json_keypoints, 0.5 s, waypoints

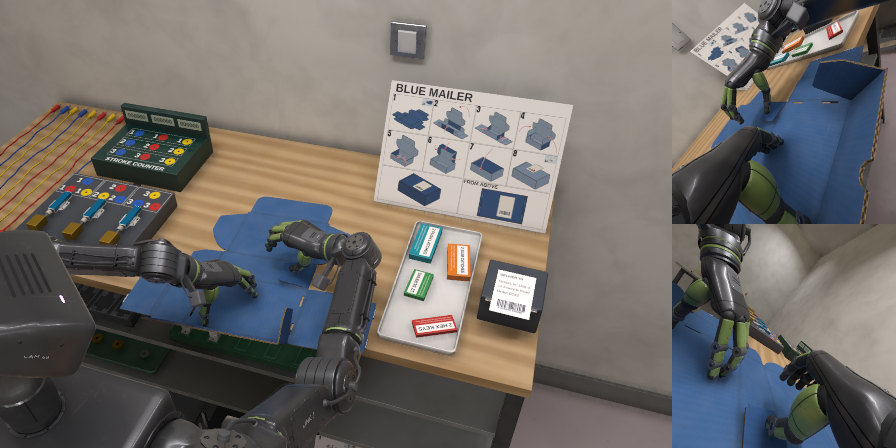R 636 -46 895, 15 54 -83, 22 80 56, 52, tips 16 13 124, 21 80 125, 4 81 125, -13 81 122, -27 83 109. L 495 22 865, 3 -1 -100, -83 56 -3, 96, tips 16 13 122, 21 -106 124, 4 -108 125, -13 -107 122, -28 -104 102. Base. Camera -247 -487 1868, 70 25 -67, 31 -95 -3
{"right": {"points": [618.3, -111.5, 993.6, 628.5, -74.9, 874.2, 644.2, -17.4, 914.9], "thumb": [15.6, 13.4, 124.3], "index": [21.1, 80.3, 125.1], "middle": [4.1, 80.7, 125.0], "ring": [-12.5, 81.2, 121.7], "little": [-27.0, 82.9, 108.8]}, "left": {"points": [491.0, 22.6, 984.5, 446.8, 54.4, 862.8, 542.8, -10.6, 866.3], "thumb": [16.2, 12.6, 122.1], "index": [21.1, -105.7, 124.2], "middle": [3.6, -108.0, 124.9], "ring": [-12.5, -106.9, 121.6], "little": [-28.1, -104.4, 102.2]}, "base": [0.0, 0.0, 0.000]}

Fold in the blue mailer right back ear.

{"right": {"points": [624.0, -115.9, 1007.3, 630.7, -89.4, 884.7, 643.7, -26.4, 921.4], "thumb": [14.7, 12.0, 124.2], "index": [21.1, 80.5, 125.1], "middle": [4.2, 80.4, 125.4], "ring": [-12.6, 81.4, 121.7], "little": [-27.2, 83.0, 108.8]}, "left": {"points": [491.5, 23.5, 965.6, 445.7, 55.2, 846.0, 537.1, -5.7, 845.3], "thumb": [17.0, 8.7, 122.7], "middle": [3.4, -91.0, 126.9]}, "base": [-0.1, 0.0, 0.000]}
